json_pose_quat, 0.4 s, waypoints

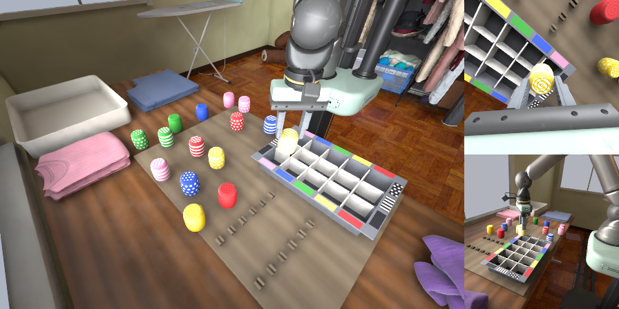R 496 192 150, 0 0 -100, 71 -71 0, 41. Camera 862 387 450, -49 -53 -69, -73 69 -1
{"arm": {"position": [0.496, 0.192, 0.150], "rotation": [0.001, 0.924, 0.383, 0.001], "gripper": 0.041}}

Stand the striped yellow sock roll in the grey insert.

{"arm": {"position": [0.444, 0.331, 0.132], "rotation": [0.000, 0.924, 0.383, 0.002], "gripper": 0.031}}
